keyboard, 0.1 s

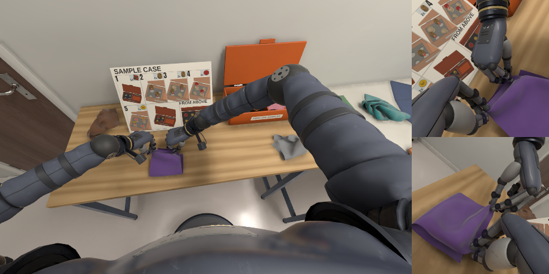R -141 654 339, -17 98 -3, -97 -18 -18, 0, tips 15 37 125, 25 48 125, 6 48 126, -10 40 61, -20 39 55. L -234 606 312, 0 100 0, -43 0 -90, 0, tips 15 -39 124, 24 -53 126, 7 -53 125, -10 -40 65, -22 -39 59. Base. Head -8 58. Camera 1525, 0 85 53, 100 0 0

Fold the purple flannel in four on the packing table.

R> little 0 0 -1
